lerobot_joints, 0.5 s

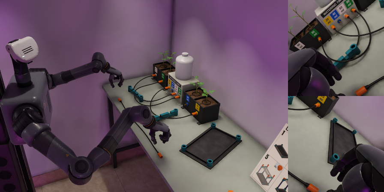R joints 44 47 -38 105 44 -76 37, 648 -158 117, -1 -1 -100, 97 23 -1, 26, tips 17 25 124, 25 68 124, 6 68 124, -13 40 66. L joints -6 56 14 124 44 -82 31, 497 449 119, -1 1 -100, -97 -24 1, 26, tips 17 -26 123, 25 -68 125, 6 -68 125, -13 -40 67. Torso joints 589. Base. Camera 380 -1293 1060, 15 85 -51, 98 -18 -1
{"right_j1.pos": 43.7, "right_j2.pos": 47.3, "right_j3.pos": -37.7, "right_j4.pos": 104.5, "right_j5.pos": 43.5, "right_j6.pos": -76.2, "right_j7.pos": 37.0, "right_grip.pos": 27, "right_thumb_x.pos": 16.7, "right_thumb_y.pos": 25.4, "right_thumb_z.pos": 123.7, "right_index_x.pos": 25.5, "right_index_y.pos": 68.1, "right_index_z.pos": 124.4, "right_middle_x.pos": 5.6, "right_middle_y.pos": 68.2, "right_middle_z.pos": 124.2, "right_ring_x.pos": -13.1, "right_ring_y.pos": 39.9, "right_ring_z.pos": 66.4, "left_j1.pos": -6.3, "left_j2.pos": 56.2, "left_j3.pos": 13.9, "left_j4.pos": 123.6, "left_j5.pos": 43.8, "left_j6.pos": -82.0, "left_j7.pos": 31.3, "left_grip.pos": 27, "left_thumb_x.pos": 16.6, "left_thumb_y.pos": -25.6, "left_thumb_z.pos": 123.5, "left_index_x.pos": 25.4, "left_index_y.pos": -68.1, "left_index_z.pos": 124.5, "left_middle_x.pos": 5.6, "left_middle_y.pos": -68.0, "left_middle_z.pos": 124.8, "left_ring_x.pos": -13.1, "left_ring_y.pos": -40.0, "left_ring_z.pos": 66.5, "t1.pos": 589.0, "forward.pos": 0.0, "left.pos": 0.0, "turn_left.pos": 0.0}

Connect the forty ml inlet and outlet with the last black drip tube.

{"right_j1.pos": 44.5, "right_j2.pos": 45.8, "right_j3.pos": -38.8, "right_j4.pos": 100.4, "right_j5.pos": 42.7, "right_j6.pos": -73.7, "right_j7.pos": 35.7, "right_grip.pos": 27, "right_thumb_x.pos": 16.9, "right_thumb_y.pos": 24.6, "right_thumb_z.pos": 123.9, "right_index_x.pos": 25.6, "right_index_y.pos": 68.2, "right_index_z.pos": 124.3, "right_middle_x.pos": 5.6, "right_middle_y.pos": 68.2, "right_middle_z.pos": 124.3, "right_ring_x.pos": -13.4, "right_ring_y.pos": 40.5, "right_ring_z.pos": 65.8, "left_j1.pos": -3.9, "left_j2.pos": 56.0, "left_j3.pos": 10.2, "left_j4.pos": 120.6, "left_j5.pos": 41.9, "left_j6.pos": -79.8, "left_j7.pos": 31.6, "left_grip.pos": 27, "left_thumb_x.pos": 16.3, "left_thumb_y.pos": -25.4, "left_thumb_z.pos": 123.3, "left_index_x.pos": 25.2, "left_index_y.pos": -68.8, "left_index_z.pos": 125.2, "left_middle_x.pos": 5.6, "left_middle_y.pos": -67.8, "left_middle_z.pos": 124.7, "left_ring_x.pos": -13.3, "left_ring_y.pos": -40.7, "left_ring_z.pos": 66.4, "t1.pos": 589.0, "forward.pos": 0.0, "left.pos": 0.0, "turn_left.pos": 0.0}
